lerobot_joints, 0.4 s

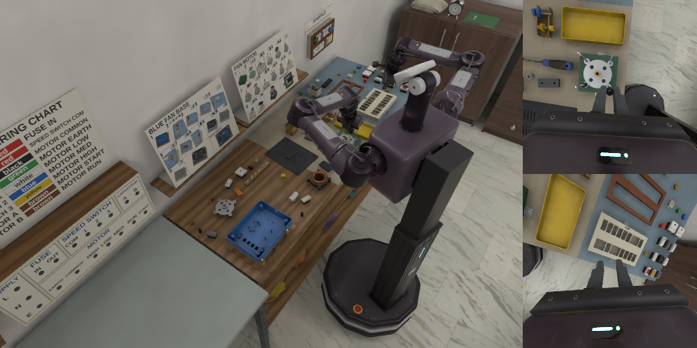R joints 130 74 -129 98 -75 -5 66, 514 -473 237, 30 -16 -94, 66 -68 32, 22. L joints 103 3 -107 96 -53 4 111, 425 -154 178, 9 -34 -93, -96 -27 0, 12. Torso joints 760. Base. Camera -448 941 1440, 55 -35 -76, -59 -80 -6
{"right_j1.pos": 130.2, "right_j2.pos": 74.3, "right_j3.pos": -129.4, "right_j4.pos": 98.0, "right_j5.pos": -75.2, "right_j6.pos": -5.1, "right_j7.pos": 65.6, "right_grip.pos": 20, "left_j1.pos": 103.0, "left_j2.pos": 2.8, "left_j3.pos": -106.5, "left_j4.pos": 95.6, "left_j5.pos": -53.0, "left_j6.pos": 4.2, "left_j7.pos": 110.7, "left_grip.pos": 11, "t1.pos": 759.9, "forward.pos": 0.0, "left.pos": 0.0, "turn_left.pos": 0.0}

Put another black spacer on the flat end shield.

{"right_j1.pos": 130.2, "right_j2.pos": 74.3, "right_j3.pos": -129.4, "right_j4.pos": 98.0, "right_j5.pos": -75.1, "right_j6.pos": -5.1, "right_j7.pos": 65.6, "right_grip.pos": 20, "left_j1.pos": 101.8, "left_j2.pos": 2.7, "left_j3.pos": -107.4, "left_j4.pos": 95.4, "left_j5.pos": -52.2, "left_j6.pos": 3.1, "left_j7.pos": 110.1, "left_grip.pos": 0, "t1.pos": 759.9, "forward.pos": 0.0, "left.pos": 0.0, "turn_left.pos": 0.0}
